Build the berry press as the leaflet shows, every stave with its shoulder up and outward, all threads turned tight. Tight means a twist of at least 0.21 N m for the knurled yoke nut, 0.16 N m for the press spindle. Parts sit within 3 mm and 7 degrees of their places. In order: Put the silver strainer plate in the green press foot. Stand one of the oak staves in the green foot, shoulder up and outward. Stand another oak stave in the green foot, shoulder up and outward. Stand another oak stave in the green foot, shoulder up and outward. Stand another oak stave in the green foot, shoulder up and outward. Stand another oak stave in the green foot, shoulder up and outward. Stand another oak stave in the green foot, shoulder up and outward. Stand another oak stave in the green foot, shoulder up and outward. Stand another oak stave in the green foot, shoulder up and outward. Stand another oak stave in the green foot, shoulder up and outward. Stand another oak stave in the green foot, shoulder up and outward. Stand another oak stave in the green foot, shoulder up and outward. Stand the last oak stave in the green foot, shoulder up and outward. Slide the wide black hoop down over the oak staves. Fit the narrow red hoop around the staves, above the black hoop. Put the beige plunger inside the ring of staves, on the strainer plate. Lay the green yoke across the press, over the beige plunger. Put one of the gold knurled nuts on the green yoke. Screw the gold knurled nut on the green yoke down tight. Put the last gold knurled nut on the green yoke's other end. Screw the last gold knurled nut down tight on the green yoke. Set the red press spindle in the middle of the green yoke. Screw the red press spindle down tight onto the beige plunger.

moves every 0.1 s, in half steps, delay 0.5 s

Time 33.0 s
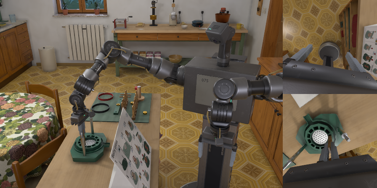C525 R419700555500600500469500405008e459599596 L571671461500600500412500547110e632594466

hold
hold
hold
R500508500
R500516500
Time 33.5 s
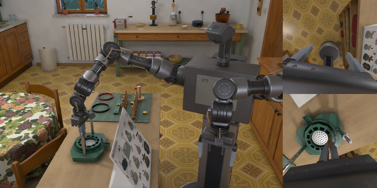C525 R420702555500600500468500405008e458600596 L571671461500600500412500547110e632594466

R500518500
R500516500500500500510
R500512500500500500509
hold
hold
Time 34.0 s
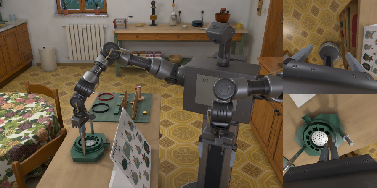C525 R420704555500600500469500405008e458602596 L572671461500600500412500547110e632594466

R501496501
R501486501
R500472500
R500448500
R500434500
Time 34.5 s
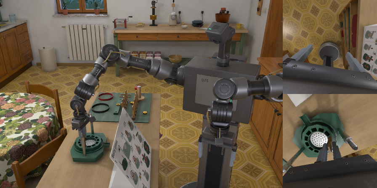C525 R420707555500600500468500405017e457603595 L571671461500600500412500547110e632594466

R501442499
R501460501
R500480500
hold
hold
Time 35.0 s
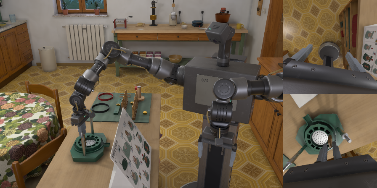C525 R420697555500600500469500405017e459597597 L571671461500600500412500547110e632594466

hold
hold
R501500501 L501496501
Re497496500 L500490500e500490500
R500502500e495492497 L500484500e500484500
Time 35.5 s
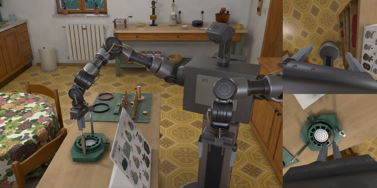C525 R420692555500600500468500405017e461594597 L571671461500600500412500547110e632594466

Re493490495 L500480500e499478499
Re492490497 L500474500e500474500
Re492488497 L500468500e500468500
Re492486497 L501464501e500464500
Re490484495 L501460501e500462500
Re490484495 L501458499e500460500
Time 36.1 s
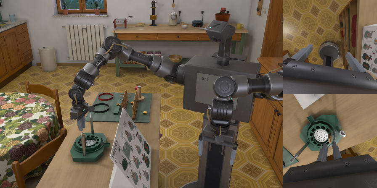C525 R420692555500600500469500405017e460593597 L571668461500600500412500547110e632591466

Re492484494 L501458499e500458500
Re492484494 L500458500e500458500
Re492484494 L500458500e500458500
Re492484494 L500458500e500458500
Re493484493 L500462500e499460499
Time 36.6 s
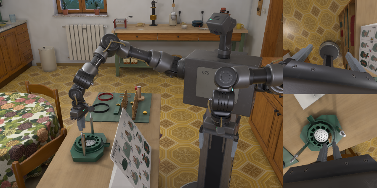C525 R420692555500600500468500405017e458589595 L571658461500600500412500547110e632581466

Re495486494 L500468500e499466499
R500498500e495488494 L500472500e500470500
Re496490496 L501476501e500476500
L501480501e500482500
L503488500e500488500
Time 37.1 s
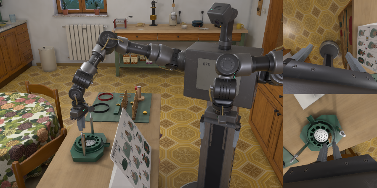C525 R420692555500600500468500405017e456585593 L571647461500600500412500547110e632570466

hold
L500498500
hold
L500498500
hold
